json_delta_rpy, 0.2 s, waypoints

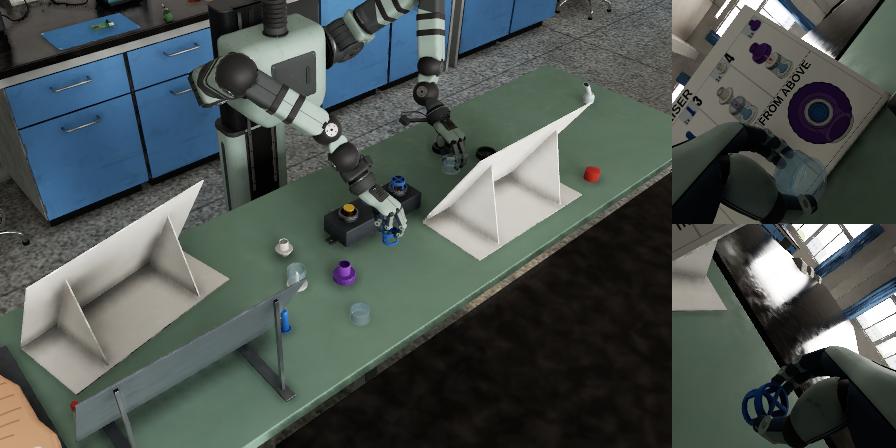R 613 -95 107, 15 4 -99, 95 26 15, 31, tips 12 16 104, 20 60 106, 5 60 105, -8 36 47. L 497 241 89, 30 -5 -95, -95 10 -30, 40, tips 12 -13 105, 20 -66 105, 5 -65 105, -9 -36 47. Base. Camera 1472 -967 1097, -60 50 -62, 64 77 0

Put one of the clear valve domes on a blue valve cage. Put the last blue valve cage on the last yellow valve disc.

{"right": {"position": {"x": -24.1, "y": 0.6, "z": 25.1}, "rotation": {"roll": 1.5, "pitch": -6.5, "yaw": -4.5}, "grip": 0.20, "thumb": {"thumb_x": 1.1, "thumb_y": 14.9, "thumb_z": -3.0}, "index": {"index_x": -1.0, "index_y": -7.4, "index_z": -1.4}, "middle": {"middle_x": 0.0, "middle_y": -7.4, "middle_z": -2.1}, "ring": {"ring_x": 0.0, "ring_y": -0.3, "ring_z": 0.6}}, "left": {"position": {"x": 18.2, "y": -21.3, "z": 16.6}, "rotation": {"roll": 0.0, "pitch": -1.1, "yaw": -2.5}, "grip": 0.31, "thumb": {"thumb_x": 0.6, "thumb_y": -11.0, "thumb_z": -1.2}, "index": {"index_x": -0.3, "index_y": 6.6, "index_z": -0.7}, "middle": {"middle_x": 0.0, "middle_y": 3.5, "middle_z": -0.8}, "ring": {"ring_x": 0.0, "ring_y": -0.1, "ring_z": -0.1}}, "base": {"forward": -0.2, "left": 0.1, "turn_left": 0.0}}
